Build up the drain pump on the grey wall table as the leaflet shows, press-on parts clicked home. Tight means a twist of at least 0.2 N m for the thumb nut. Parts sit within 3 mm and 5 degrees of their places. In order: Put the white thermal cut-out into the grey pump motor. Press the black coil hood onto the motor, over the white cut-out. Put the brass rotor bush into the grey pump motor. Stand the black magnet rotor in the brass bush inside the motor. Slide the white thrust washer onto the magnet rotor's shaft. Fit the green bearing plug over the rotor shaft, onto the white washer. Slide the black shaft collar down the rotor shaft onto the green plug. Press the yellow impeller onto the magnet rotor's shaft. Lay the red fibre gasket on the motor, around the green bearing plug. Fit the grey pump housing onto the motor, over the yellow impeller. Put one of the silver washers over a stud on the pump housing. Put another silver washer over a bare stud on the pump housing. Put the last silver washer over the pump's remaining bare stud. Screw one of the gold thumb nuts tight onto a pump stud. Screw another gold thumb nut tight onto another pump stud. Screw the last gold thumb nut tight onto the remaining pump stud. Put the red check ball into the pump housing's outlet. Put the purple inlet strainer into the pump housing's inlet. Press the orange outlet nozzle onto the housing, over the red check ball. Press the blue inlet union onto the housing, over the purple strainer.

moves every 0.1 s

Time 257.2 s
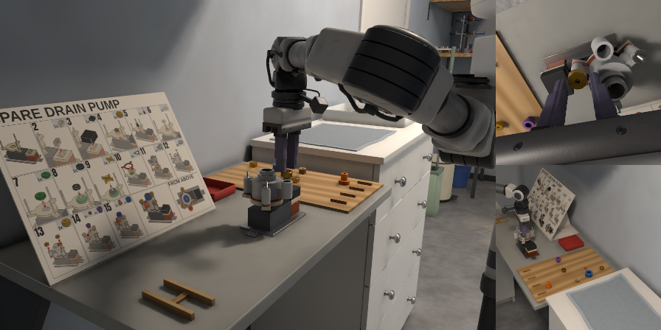C515 R521560471500600499445499416028e543505384

R500500500501438500500e499504499
R500500500500438500500e499501500
R500500500500438500500e499501501
R500500500500438501500e502496500
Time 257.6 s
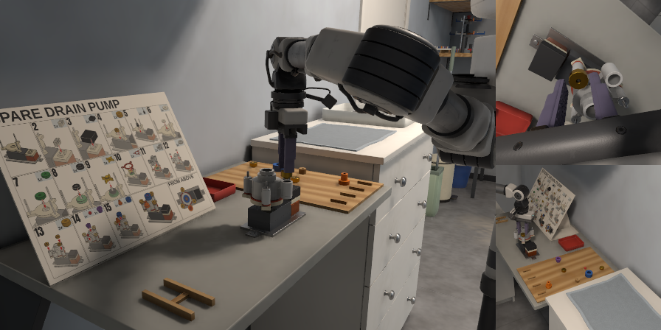C515 R521560471500600500531499405028e543506384

R500500500500438501500e500500500
R501501500500438500500e503493501
R500505500500438500500
R500507500500442500500
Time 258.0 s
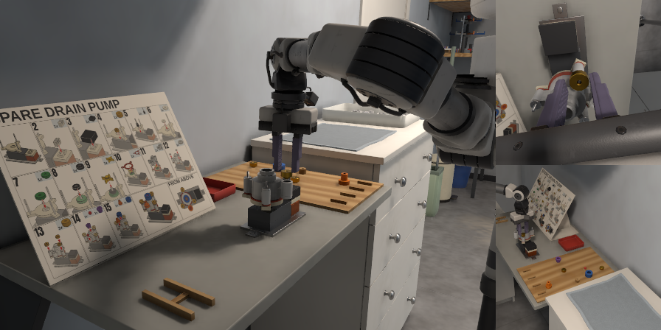C515 R521561471500600499594500465028e545502384

R500506500500463500500
Re502496500
R500500500500498500500
hold
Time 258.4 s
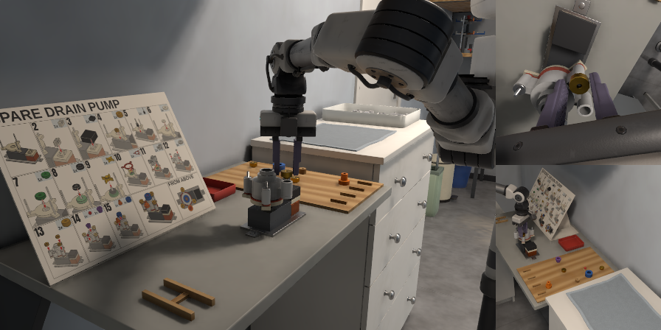C515 R521563471500600499600500497028e547498385

hold
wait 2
R500500500500500500485
hold
hold
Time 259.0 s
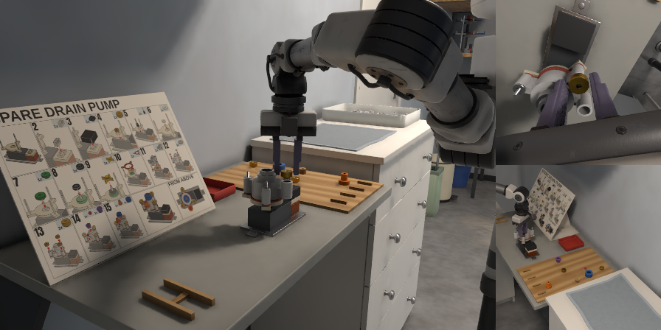C515 R521562471500600499600500497027e547498385

hold
hold
hold
R499500500500513500500
R499500500500535500500
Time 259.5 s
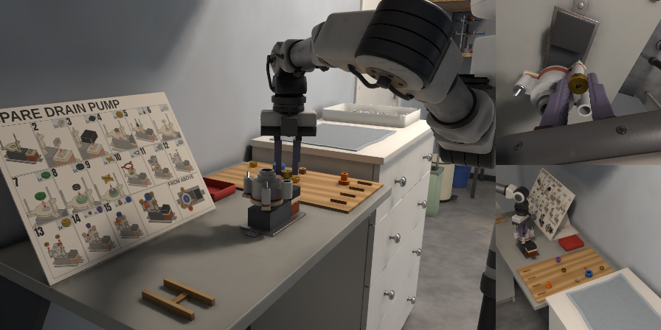C515 R521562471500600499600500491023e546498385

R499500500500551500500e488527495
R499500500500557500500
R499500500500559500500
R499500501500559500500
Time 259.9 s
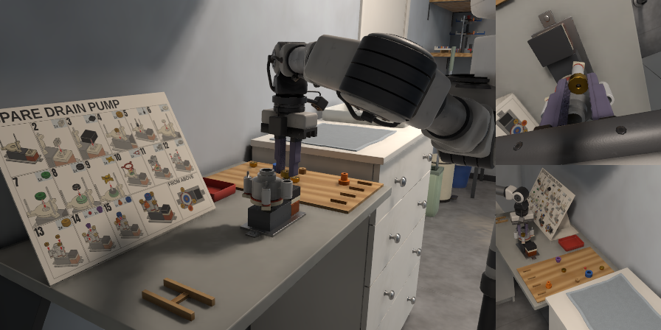C515 R521563471500600499564500423023e542509384

R499500501500558499500e488528501
R499500501500558499500
R499500500500559500500e496511501
R499500501500559500500e498504501
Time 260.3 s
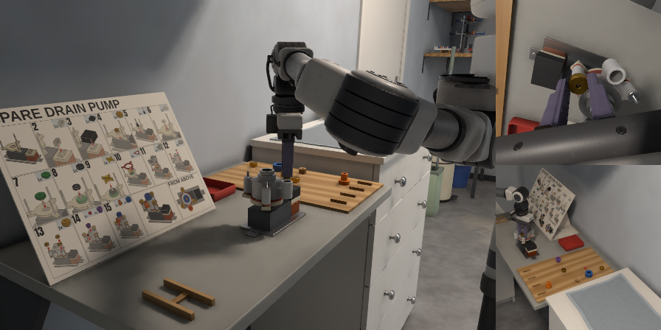C515 R522563471500600500486500401023e538518384

R500500501500559500500e501497500
R500500501500559500500e500501500
R500500501500559500500e500500500
R500500501500558500500e499502500
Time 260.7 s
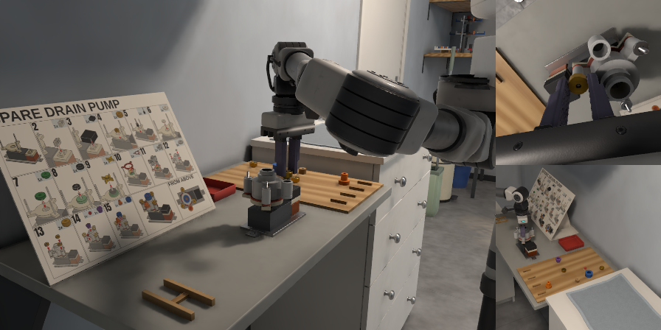C515 R521563471500600500417500445023e538518384

R500500500500558500500e501499499
R500500500500559500500e501500499
R500500500500559500500e498505502
R500500500499559500500e499500501
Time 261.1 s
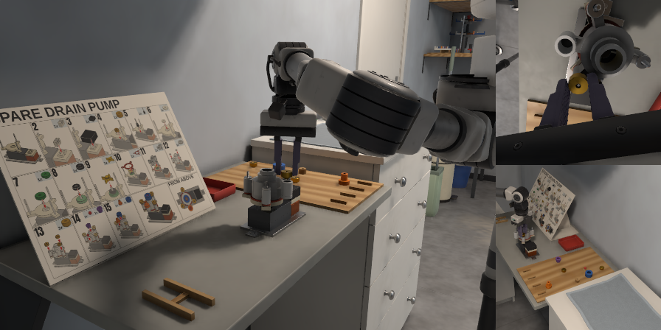C515 R521563471500600500403500525023e538519383

R500500500499559500500e499500501
R500500500500559500500e501497501
R500500500500559499500
R500500500499560500500e500499500
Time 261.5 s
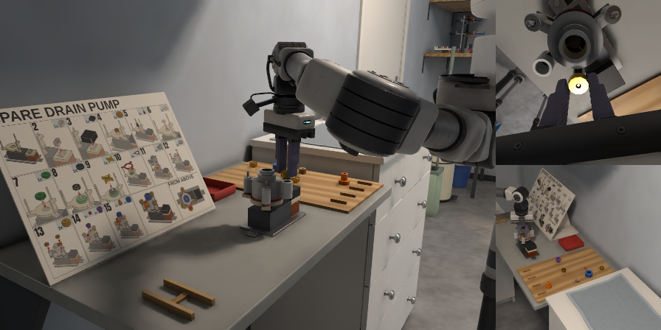C515 R521563471500600500453500588024e538519383

R500500500499547500500e501496500
R500500500500524500500
hold
R500500500500502500500
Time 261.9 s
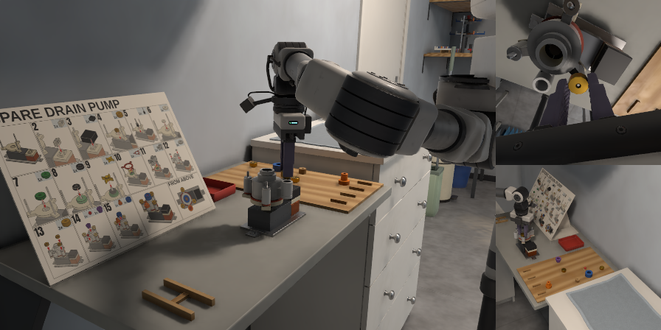C515 R521563471500600500493500600024e538519384

hold
hold
R499500500500514500500
R499500500500526500500e500501499
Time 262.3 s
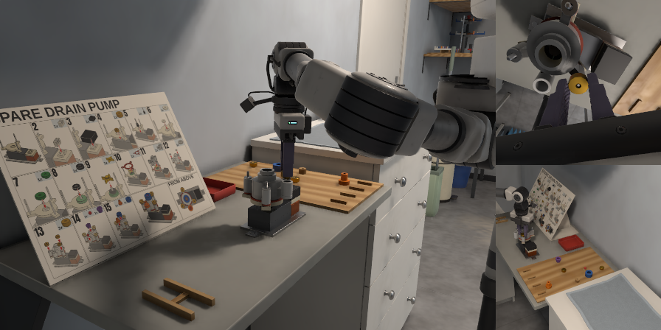C515 R521563471500600500501500600024e538519384

R500500500500521500500
hold
hold
hold
R501500500500501500510
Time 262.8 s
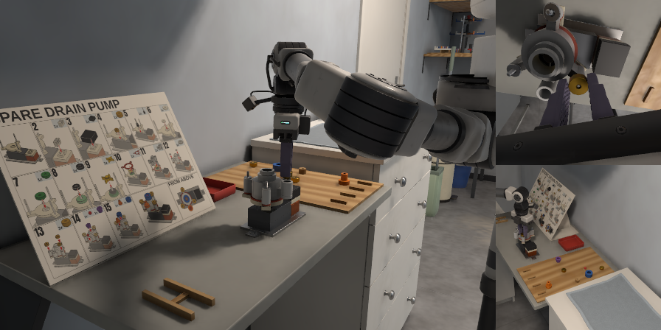C515 R521563471500600500518500598023e538519384

R500500499500501500506
hold
hold
R500496501
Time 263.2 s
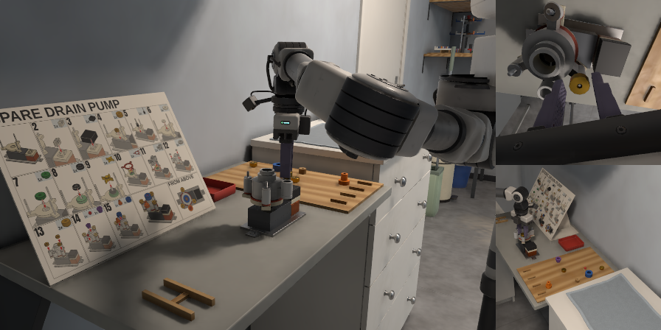C515 R521563471500600500519500598030e538519383

R500489501
R501480504500499500507
R502471511500497500500
R505474522499493500500
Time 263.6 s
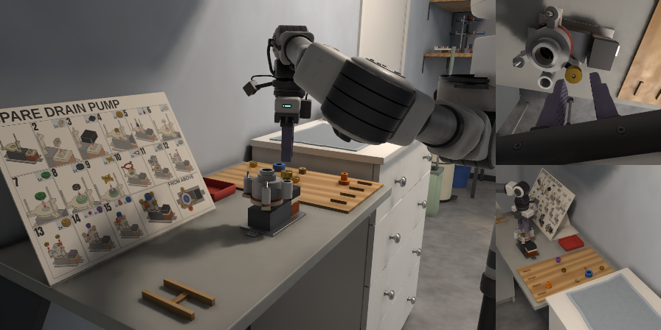C515 R522555473500600500517500598029e537515386

R507486535500487500500
R508498542500483500500e483476535
R508505543500482499500e484478537
R508509542500482500500e485483537
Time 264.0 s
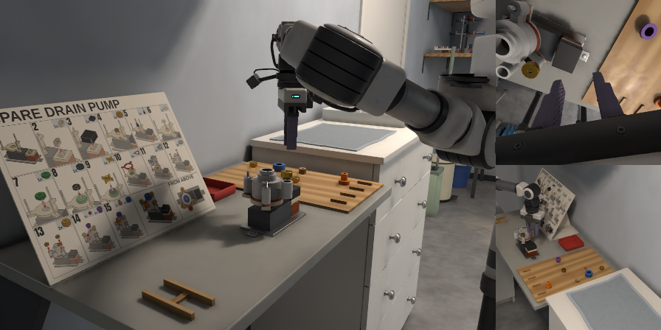C515 R525552489500600499496501600036e531505400

R508511542501482500500e481498539
R508511542501481500500e479506540
R508511542501481500500e483502541
R508510542501482501500e485502541
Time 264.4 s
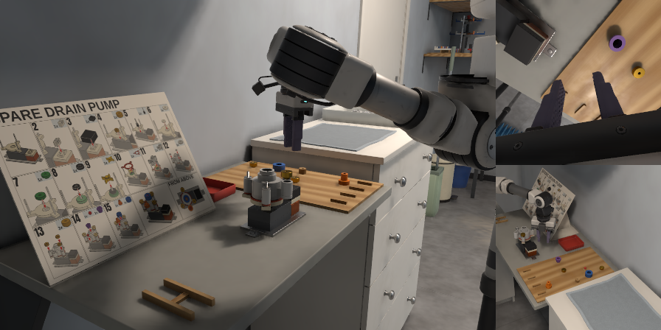C515 R528557509500600499466501594036e523504417

R509510541501482500500e485509542
R508512541501482500500e488509542
R507515540500482500500
R507517539500482500500
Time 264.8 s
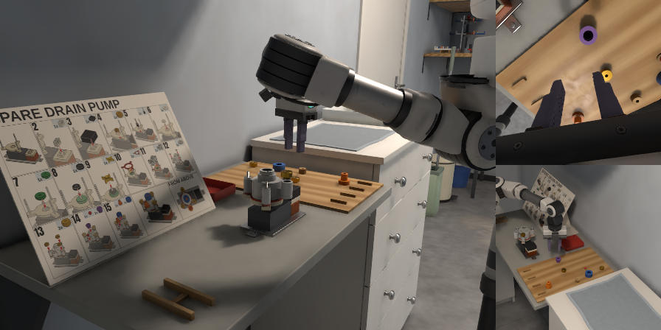C515 R532563526500600499442501582036e518506435

R508521537501482500500
R507527532501483500500
R505532525501487501500
R503531517501491500500
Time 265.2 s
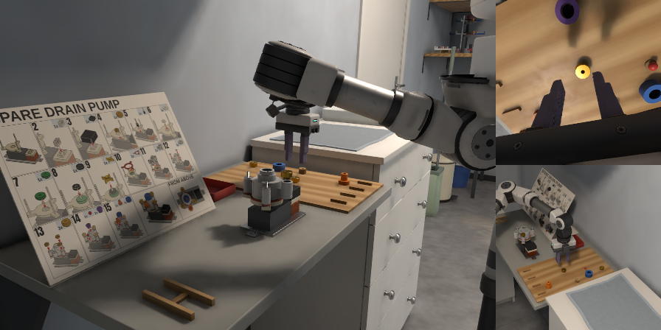C515 R534573538500600499427501568036e517509449

R502525508
R500516502
hold
hold
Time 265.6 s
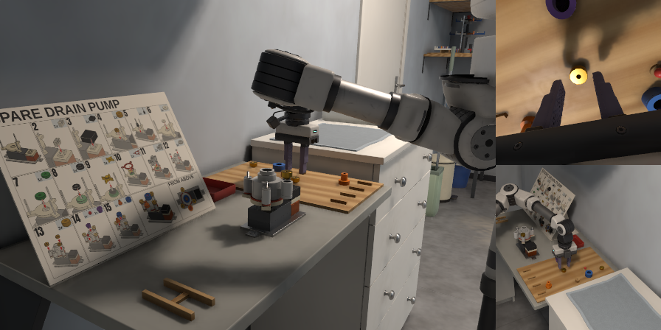C515 R534580540500600500425500566036e516512452

hold
hold
R500501500500493500500
R500503500500486500500
R500503500500483500500
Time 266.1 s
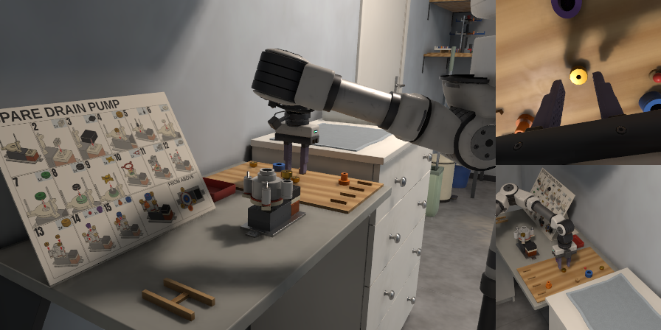C515 R534580540500600500420500561036e516512452

R500502500500482500500
R500501500500482500500
R500502500500482500500
R500502500500482500500
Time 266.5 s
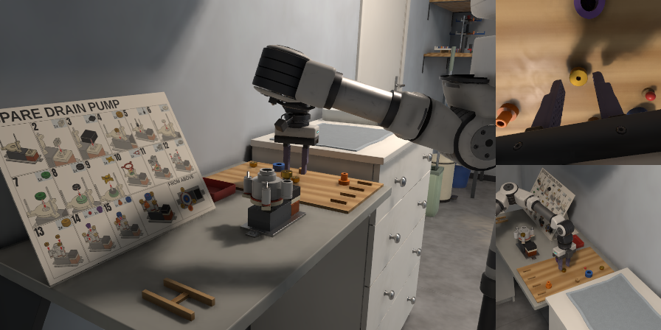C515 R534581540500600500406500535036e517510452

R500502500500482500500
R500502500500482500500
R500502500500482500500
R500502500500482500500
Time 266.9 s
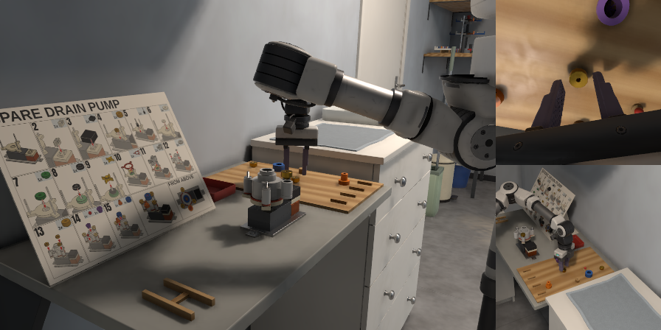C515 R534582540500600500400500509036e517509452

R500502500500482500500
R500503500500485500500
R500505500500488500500
R501508500500493500500
